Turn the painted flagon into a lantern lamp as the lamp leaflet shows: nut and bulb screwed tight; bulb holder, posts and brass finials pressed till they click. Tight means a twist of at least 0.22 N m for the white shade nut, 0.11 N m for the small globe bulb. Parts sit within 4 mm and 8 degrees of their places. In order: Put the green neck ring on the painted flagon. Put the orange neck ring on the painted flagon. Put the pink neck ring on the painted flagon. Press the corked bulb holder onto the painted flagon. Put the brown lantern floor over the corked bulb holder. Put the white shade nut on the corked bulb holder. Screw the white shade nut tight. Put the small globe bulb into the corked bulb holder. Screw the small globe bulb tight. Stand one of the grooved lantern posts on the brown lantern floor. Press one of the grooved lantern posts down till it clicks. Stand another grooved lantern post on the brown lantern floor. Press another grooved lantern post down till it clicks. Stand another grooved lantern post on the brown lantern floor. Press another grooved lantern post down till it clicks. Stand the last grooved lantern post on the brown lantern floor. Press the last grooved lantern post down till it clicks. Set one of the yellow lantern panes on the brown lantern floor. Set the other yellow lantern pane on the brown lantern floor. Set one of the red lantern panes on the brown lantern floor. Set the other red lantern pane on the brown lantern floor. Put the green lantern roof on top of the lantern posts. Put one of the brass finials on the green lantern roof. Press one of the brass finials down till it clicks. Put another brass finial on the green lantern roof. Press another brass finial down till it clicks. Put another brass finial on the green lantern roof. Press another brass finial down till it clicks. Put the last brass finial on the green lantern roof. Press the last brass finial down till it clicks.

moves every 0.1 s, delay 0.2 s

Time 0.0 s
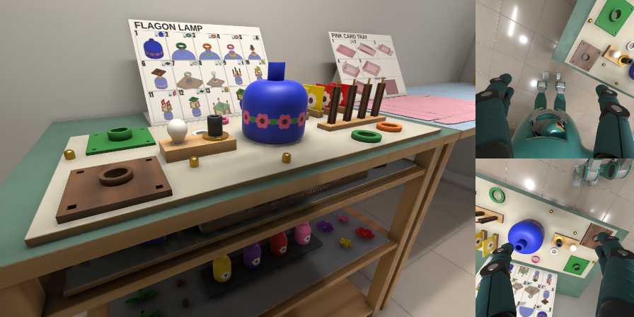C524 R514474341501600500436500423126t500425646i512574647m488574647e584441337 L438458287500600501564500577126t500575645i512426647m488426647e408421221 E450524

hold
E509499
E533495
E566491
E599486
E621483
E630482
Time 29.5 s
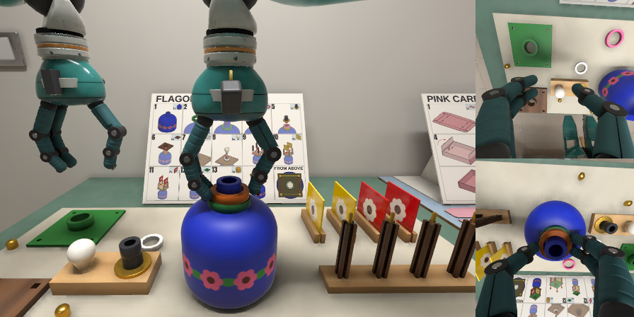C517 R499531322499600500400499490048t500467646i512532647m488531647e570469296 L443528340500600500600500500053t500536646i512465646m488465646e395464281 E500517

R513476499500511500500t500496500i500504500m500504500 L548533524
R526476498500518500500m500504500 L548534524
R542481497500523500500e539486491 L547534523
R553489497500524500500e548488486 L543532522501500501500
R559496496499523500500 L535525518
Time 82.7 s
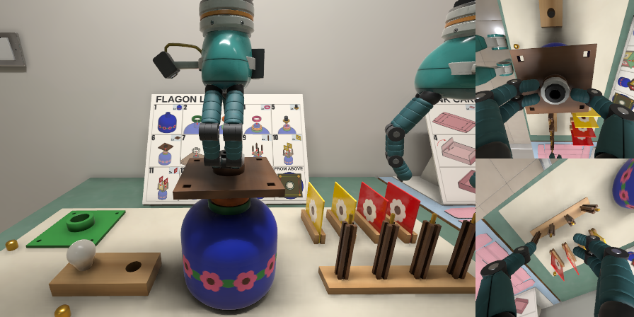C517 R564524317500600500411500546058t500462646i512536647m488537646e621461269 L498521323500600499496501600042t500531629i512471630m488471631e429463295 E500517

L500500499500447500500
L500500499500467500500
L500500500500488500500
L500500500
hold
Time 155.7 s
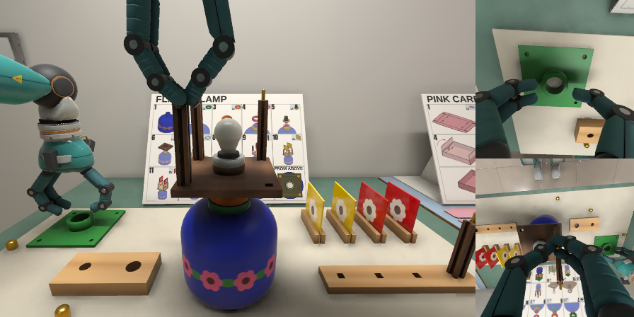C517 R489501310499600500400499501000t500493645i512504645m488505646e561450295 L422557352500600500600500501048t500534630i512468631m488468631e400485282 E500517

Rm500489495
Rm500490495
hold
R501507501m500491495
R501494501t500509495i500495498m500498498
R503481500t500494500i500507501m500511501
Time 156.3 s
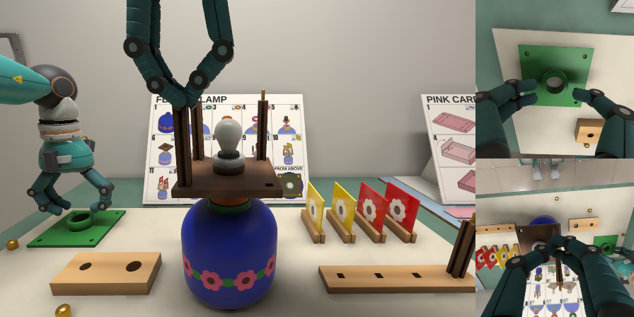C517 R488501310498600500400498501000t500495644i512503645m488500644e562451295 L422557352500600500600500501048t500534630i512468631m488468631e400485283 E500517

R509477500t500483502i500516501m500519502
R517486501t500482502i500517502m500518502
R533501503i500513501
R547510505
R554517506500501500500m500502500e552509492
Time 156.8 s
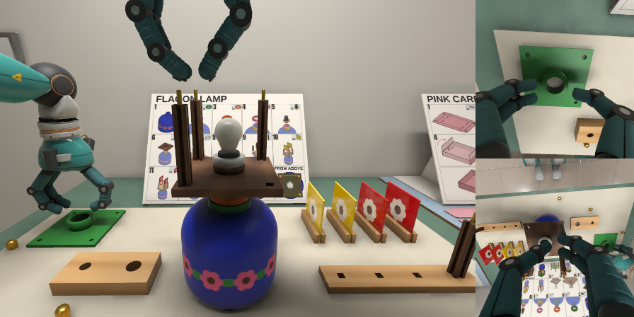C517 R492494310500600500400500501015t500483645i512515646m488515646e565448294 L422556352500600500600500501048t500534630i512468631m488468631e400485283 E500517

R556520505500502500500e553510488
R557523505499504500500e552512484
R557524505499508501500
R557525505499510501500
R556526505499511501500
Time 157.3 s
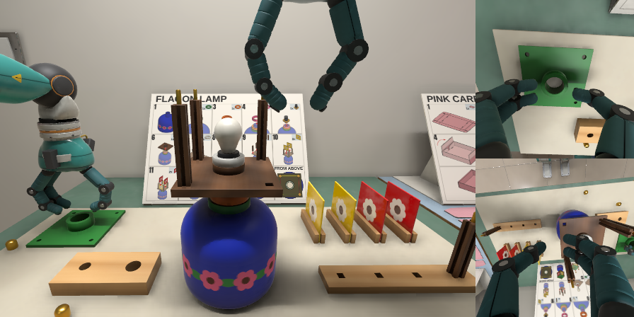C517 R520503313499600500400499504026t500478645i512521646m488521647e591453289 L422556352500600500600500501048t500534630i512468631m488468631e400485282 E500517

R555525506499512501500
R555525505499513501500
R555526505499513501500e534505469
R556527505500512502500e530503469
R554526505500511501500
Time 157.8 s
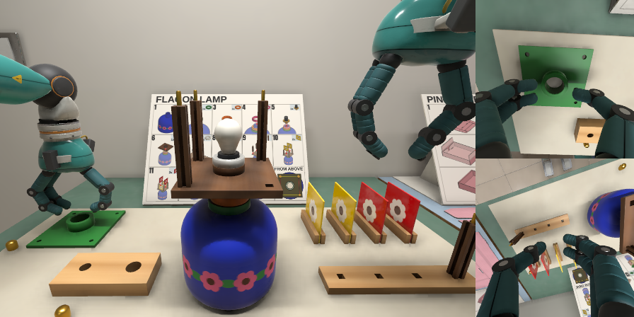C517 R551517315496600499403497525026t500478645i512521646m488521647e615460274 L422557352500600500600500501048t500534630i512468631m488468631e400485282 E500517

R551525504499510501500
R540519504500507501500
R528514503500504500500
R514507501500502500500
hold
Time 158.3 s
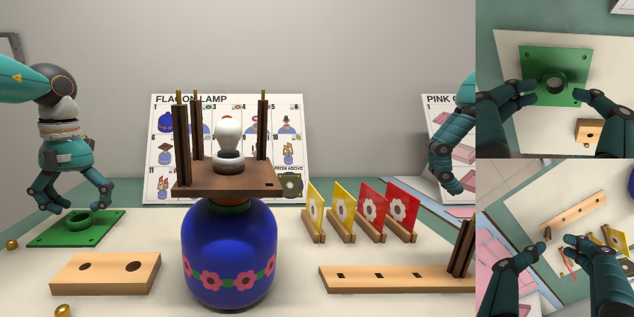C517 R578530318493600499410494543026t500478645i512521646m488521647e628462260 L422556352500600500600500501048t500534630i512468631m488468631e399485282 E500517

hold
hold
hold
R498515501
R497529501501500500500
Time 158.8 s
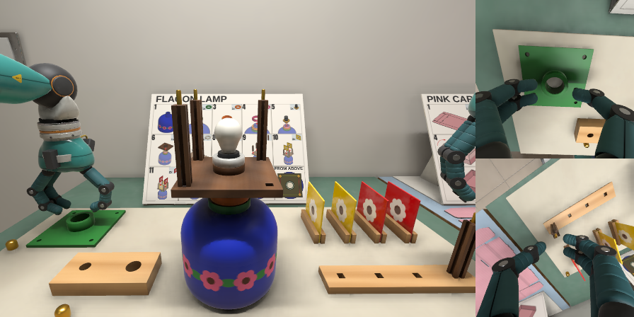C517 R582531318493600499411494545026t500478645i512521646m488521647e629462259 L422556352500600500600500501048t500534630i512468631m488468631e400485282 E500517

R498529501
R500520501
R500511500
hold
hold
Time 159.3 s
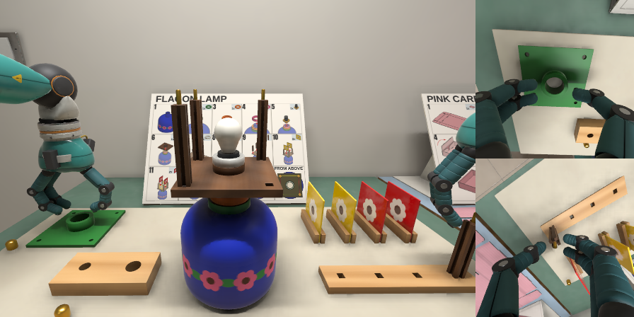C517 R581542319493600500411494545026t500478645i512521646m488521647e628467260 L422556352500600500600500501048t500534630i512468631m488468631e400485282 E500517

hold
R501501499t500505500i500496500m500495500
R502501499
Ri500496500m500495500
Rt500505500i500495500m500495500
Rt500505500m500495500
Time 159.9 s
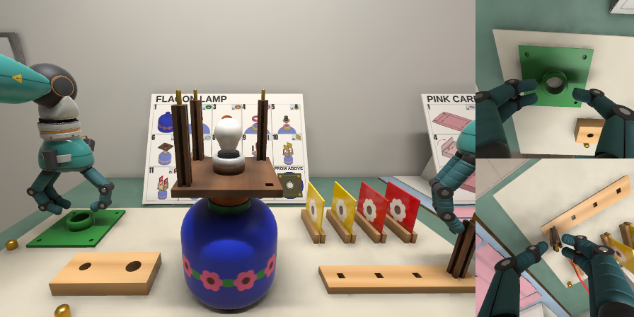C517 R581543318493600500411494545019t500482645i512518646m488517647e628468260 L422556352500600500600500501048t500534630i512468631m488468631e400485282 E500517

Ri500495500m500495500
Rt500505500i500495500m500495500
Rt500505500i500495500m500495500
Rt500499500i500501500m500495500
Rt500499500m500495500
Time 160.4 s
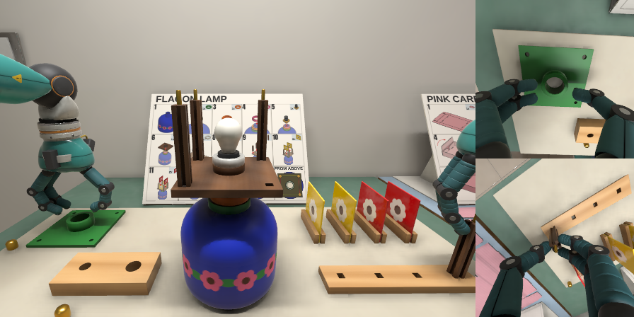C517 R581543318493600500411494545008t500487646i512513647m488511647e628468260 L422556352500600500600500501048t500534630i512468631m488468631e400485282 E500517

Rt500503499i500496499m500499500
Rt500509497i500492498m500497498
Rt500513495i500489496m500494496
Rt500513494i500488495m500493496
R500499500t500511495m500495498
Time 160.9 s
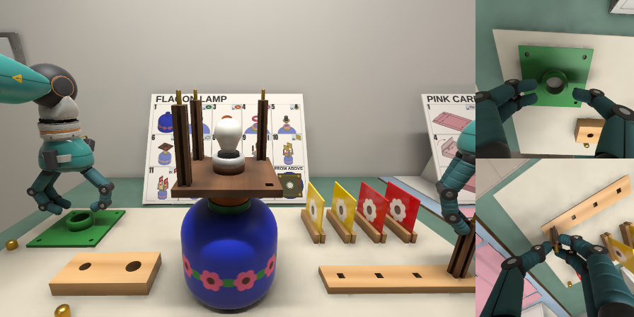C517 R581543318493600500411494545003t500489645i512513647m488506646e628468260 L422557352500600500600500501048t500534630i512468631m488468631e400485282 E500517

R500491500t500508497i500489496m500498500
R497482500m500500501
R485472499t500507497e497487503
R472466498500499501500
R459463496
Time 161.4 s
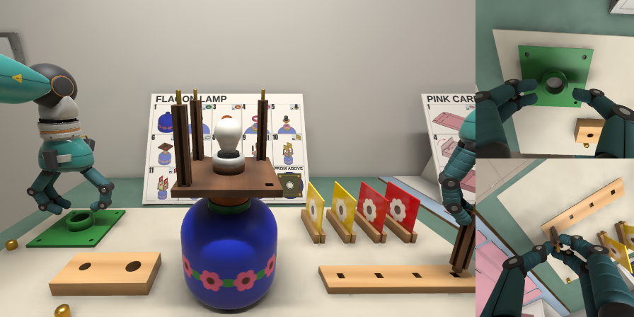C517 R580538318493600500411494545000t500491645i512514647m488501644e628466259 L422556352500600500600500501048t500534630i512468631m488468631e399485282 E500517

R449464494499499500500
R445465494
R444467494500499500500e472489529
R443469494500498500500e468488529
R442470494e463489530
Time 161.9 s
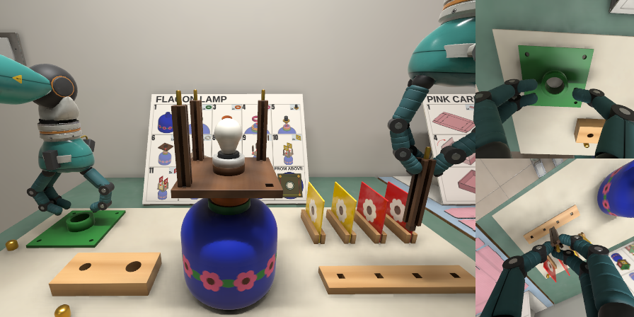C517 R555519316493600500410493544000t500491645i512514647m488502644e621461269 L422557352500600500600500501048t500534630i512468631m488468631e400485282 E500517

R441471494500499501500e459488529
R442474493499499501500e457488526
R446477494
R453482495500499500500
R467492497t500506498m500501500
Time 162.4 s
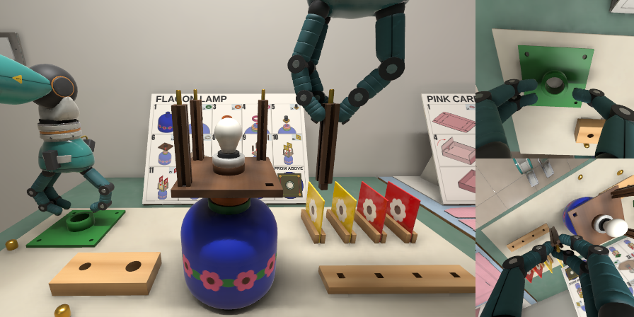C517 R524503312492600499409493541000t500491645i512514647m488502644e600454284 L422557352500600500600500501048t500534630i512468631m488468631e400485282 E500517

R481498498
R493501499
hold
hold
hold
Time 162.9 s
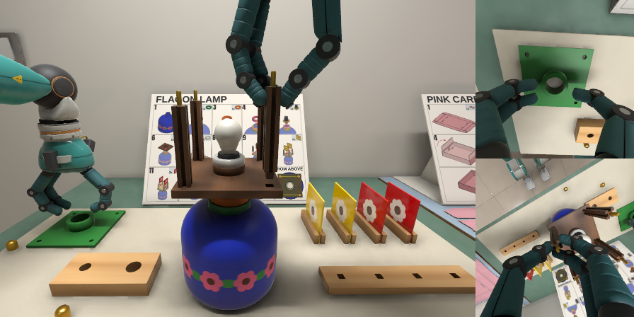C517 R512500311493600499409494541001t500490646i512514647m488502644e587452290 L422557352500600500600500501048t500534630i512468631m488468631e400485282 E500517

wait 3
R500503501
R501506501
R501508501
R500508500
R500507499
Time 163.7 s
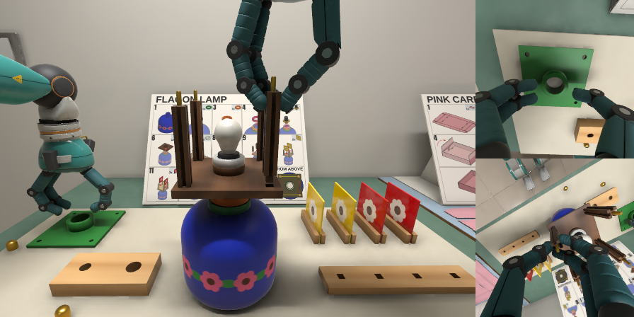C517 R512502311493600499409493541001t500490646i512514647m488503644e587453290 L422557352500600500600500501048t500534630i512468631m488468631e400485282 E500517

R500507499
hold
hold
hold
hold
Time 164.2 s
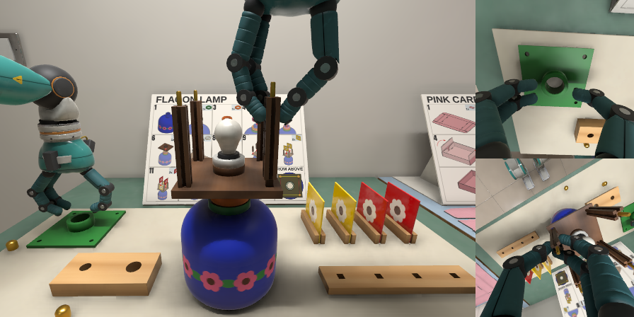C517 R512505311492600499409493541000t500490645i512513647m488503644e587454290 L422557352500600500600500501048t500534630i512468631m488468631e400485282 E500517

R501499500
R501496500
R500495500
R500495500
R500497500
hold
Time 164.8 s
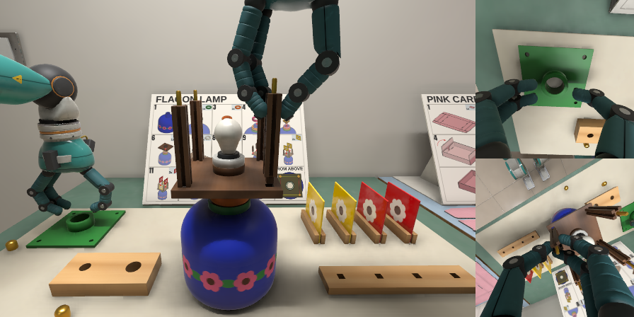C517 R512503311493600499409493541001t500490646i512513647m488503644e587454290 L422557352500600500600500501048t500534630i512468631m488468631e400485282 E500517

hold
R499501500
R499503499
R500506499
R500508500
R500507500
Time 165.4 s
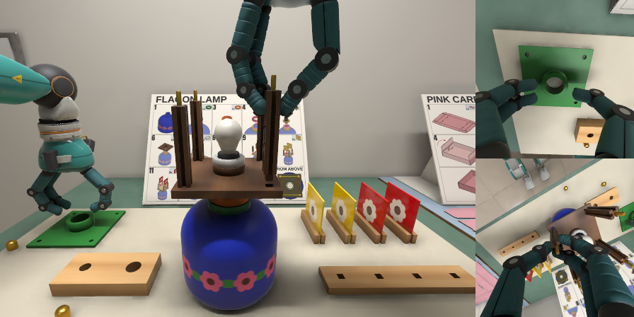C517 R512503311493600499409493541001t500490646i512513647m488503644e587454290 L422557352500600500600500501048t500534630i512468631m488468631e400485282 E500517

R500504500
R500503501
hold
R500502501
hold
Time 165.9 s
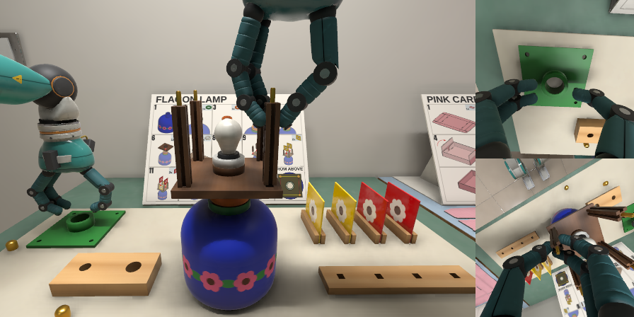C517 R512506311493600499409493541001t500490646i512513647m488503644e587455290 L422557352500600500600500501048t500534630i512468631m488468631e400485282 E500517

hold
hold
R500500500t500503499i500494498
R500499500t500499500i500499500
Rt500498500i500502500m500502500
R500499500t500497500i500503500m500503500
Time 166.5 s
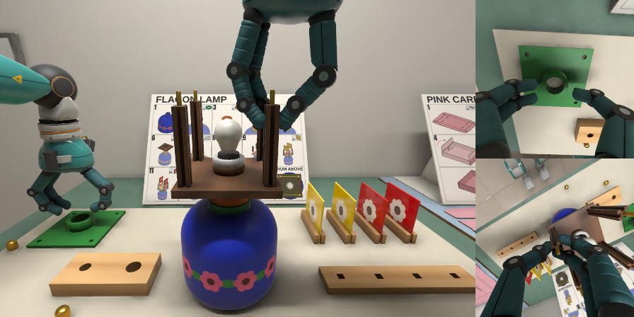C517 R512506311493600499409494541001t500490646i512513647m488503644e587455291 L422557352500600500600500501048t500534630i512468631m488468631e400485282 E500517

R501494500t500497499i500504499m500505500
R501489500500498500500t500495500i500505500m500509501
R500485499501492499500t500496500i500502500m500509502e497489499
R499485498501484497500i500499500m500508502e494488500
R500490497501475496500
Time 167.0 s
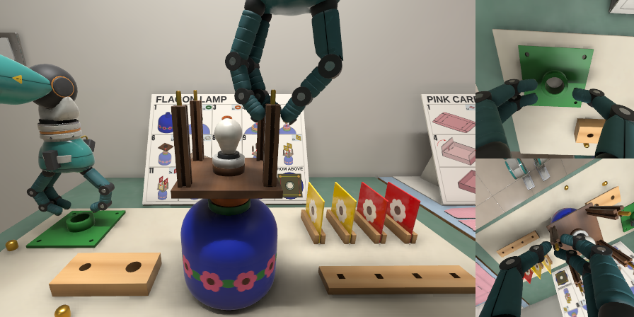C517 R512504311493600499408494540009t500486645i512518647m488507644e587454290 L422557352500600500600500501048t500534630i512468631m488468631e400485282 E500517

R500496496501471495500m500503501
R500498497501481496500
R500499499i500499500
hold
hold
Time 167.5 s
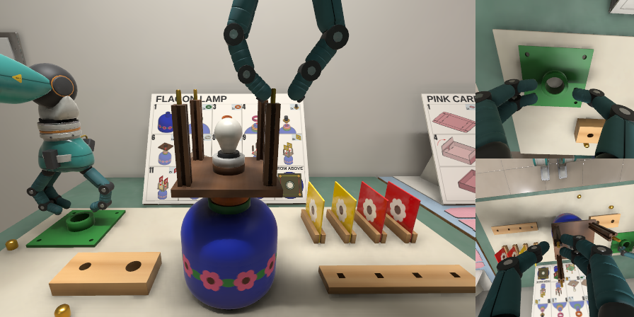C517 R512499310499600500400499502016t500483646i512517647m488515647e584451291 L422556352500600500600500501048t500534630i512468631m488468631e400485282 E500517

R500501501500499500500t500506500i500494500m500495500
R500502501500498500500
Ri500494500m500494500
R500501500t500506500i500494500m500494500
R500501500t500505500i500494500m500494500
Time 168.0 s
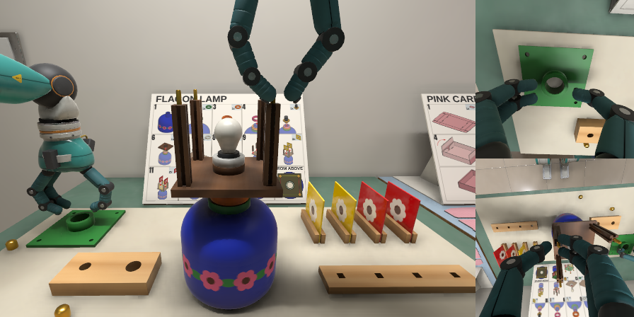C517 R512499310500600500400500500007t500488646i512512647m488512647e584451291 L422556352500600500600500501048t500534630i512468631m488468631e400485282 E500517

R500502500t500505500i500494500m500494500
R500505500t500505497i500496498m500496498
R500508500t500513493i500490495m500490495
R500508500t500519490i500486493m500485493
R501510500
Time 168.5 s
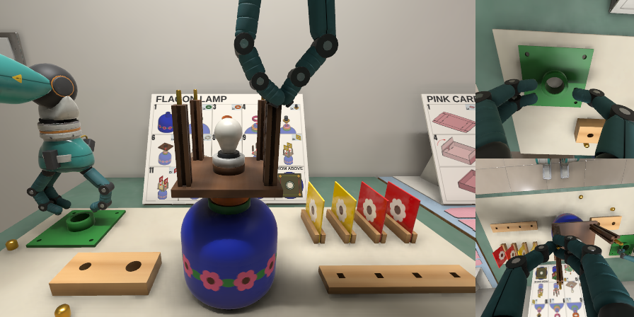C517 R512500310500600500400500500000t500494645i512504646m488504646e584452291 L422557352500600500600500501048t500534630i512468631m488468631e400485282 E500517

R501510500
R501510501500500499500
hold
Rt500517491
R501507500t500516491m500491495
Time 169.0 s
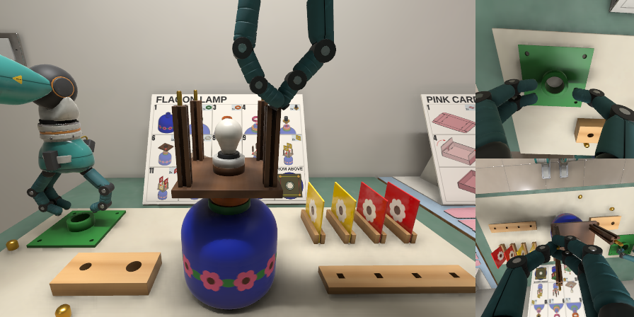C517 R512501310499600500400499500000t500496644i512504645m488500645e584452291 L422557352500600500600500501048t500534630i512468631m488468631e400485283 E500517

R501494500t500510494i500493497m500496497
R502481501t500497499i500504500m500508500
R505477507t500487501i500511500m500515501
R511485515t500486502i500514502m500514502
R520496529500500500500i500511502
R527504541t500495501e510503497
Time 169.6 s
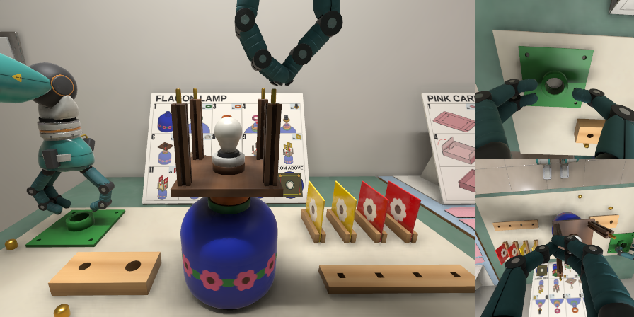C517 R513495311500600500400500500000t500494643i512506645m488506645e584449291 L422556352500600500600500501048t500534630i512468631m488468631e399485282 E500517

R531514547500500501500e510508498
R532522546e508513500
R530532542
R526538538501500501500
R522546532
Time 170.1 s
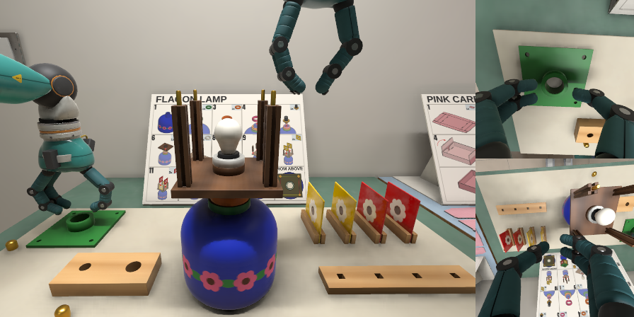C517 R527499332498600499400498500016t500483645i512516646m488516647e588453290 L422557352500600500600500501048t500534630i512468631m488468631e400485282 E500517

R518552526501500501500
R512555518
R508554512501499501500e498525501
R503544506
R501531502
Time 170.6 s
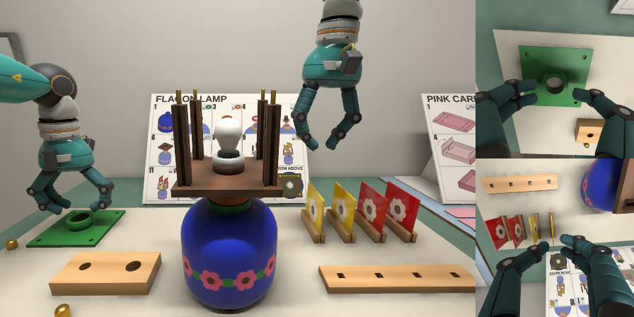C517 R538524348497600499400497500016t500483645i512516647m488516647e588467291 L422556352500600500600500501048t500534630i512468631m488468631e399485282 E500517

R500517500
R500505500
hold
hold
hold
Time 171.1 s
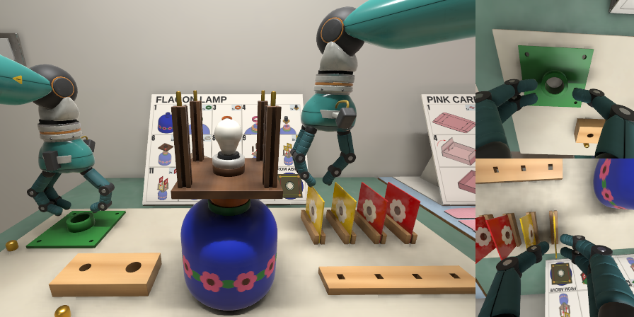C517 R539539349496600500400496499016t500483645i512516647m488516647e588474291 L422557352500600500600500501048t500534630i512468631m488468631e400485282 E500517

R499510501
R498520502499501501500
R498521501
R500514501
R500508500
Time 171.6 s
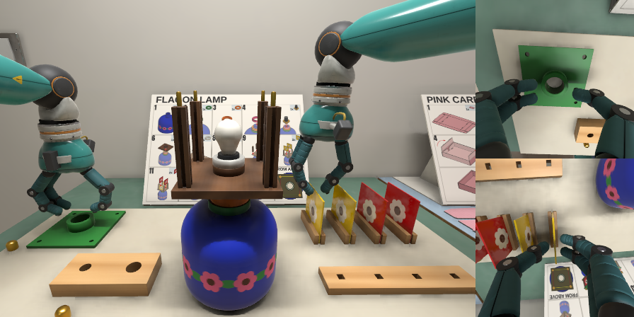C517 R538544350495600499400495500016t500483645i512516647m488516647e587477291 L422557352500600500600500501048t500534630i512468631m488468631e400485282 E500517

hold
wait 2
R500499500t500505500i500495500m500495500
hold
Rt500505500i500495500m500494500
R500501500t500505500i500495500m500494500
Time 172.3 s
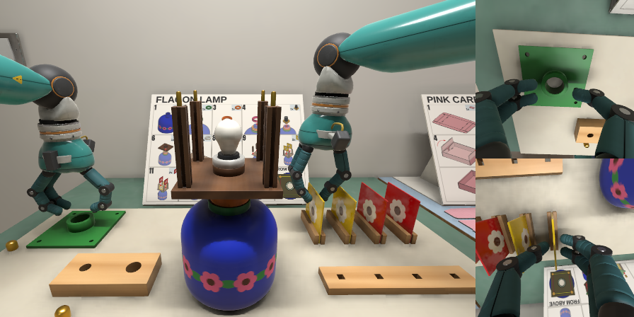C517 R538547350495600499400495500015t500483646i512516647m488516647e586479291 L422557352500600500600500501048t500534630i512468631m488468631e400485282 E500517

Rt500505500i500495500m500494500
Rt500505500i500495500m500494500
Rt500503500i500495500
Rt500503498i500498499m500497498
Rt500507497i500496498m500494497
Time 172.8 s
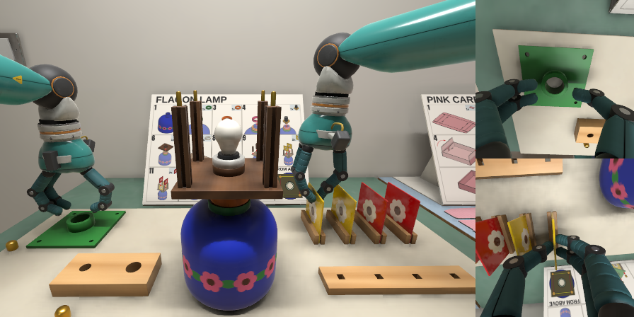C517 R538547350495600499400495500001t500490646i512509647m488508647e586479291 L422557352500600500600500501048t500534630i512468631m488468631e400485282 E500517

Rt500511494i500493496m500492495
hold
R500499500t500511495i500493497m500491496
R500493500500499500500
R500484500500497500500
R500474500500491500500
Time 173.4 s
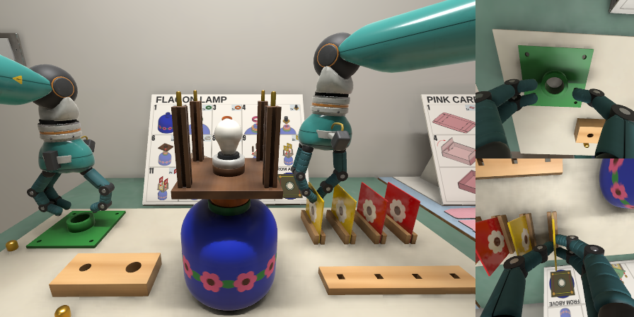C517 R538547350495600499400495500000t500492645i512507646m488507646e586479291 L422557352500600500600500501048t500534630i512468631m488468631e400485282 E500517

R500467500500483500500
R500453500500477500500e500474501
R499442500500473500500e498468501
R495435498500470500500e493467502
R491436496499468500500e488469502
